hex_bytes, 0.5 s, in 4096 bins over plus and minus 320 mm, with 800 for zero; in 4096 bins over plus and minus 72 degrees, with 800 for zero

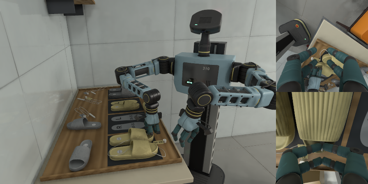R 57 573 832, 0 100 0, -23 0 97, 0, tips 19 -8 109, 19 9 109, -19 6 108, -19 -7 108. L 169 454 621, -16 97 20, -78 0 -62, 25, tips 19 21 131, 19 -21 131, -19 -20 131, -19 21 131. Base. Camera 599, -1 37 93, 100 3 0

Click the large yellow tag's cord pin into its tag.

6ED7EE7E0800800800FFF800800800800800800800800800800800800800800800800800800C47800800800800800800800800800800800800800800800
